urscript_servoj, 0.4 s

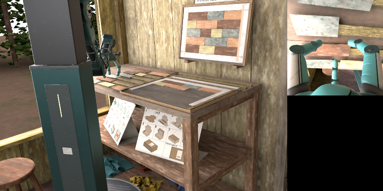R joints -7 24 102 16 -89 159, 539 85 46, 0 0 -100, -85 -53 0, 79, tips 0 -48 152, 41 24 152, -42 24 152. Torso joints 617. Base. Camera -1157 -704 452, 91 31 -29, 30 -95 -8
servoj([-0.1178, 0.4146, 1.7798, 0.2785, -1.5507, 2.7833])
rq_move(118)
set_thumb([0.000, -0.048, 0.152])
set_index([0.041, 0.024, 0.152])
set_middle([-0.042, 0.024, 0.152])
set_torso([0.617])
set_base([0.000, 0.000, 0.0000])

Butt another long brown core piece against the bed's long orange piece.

servoj([-0.1841, 0.4329, 1.7304, 0.2372, -1.4993, 2.8403])
rq_move(117)
set_index([0.042, 0.024, 0.152])
set_base([0.000, 0.000, 0.0002])
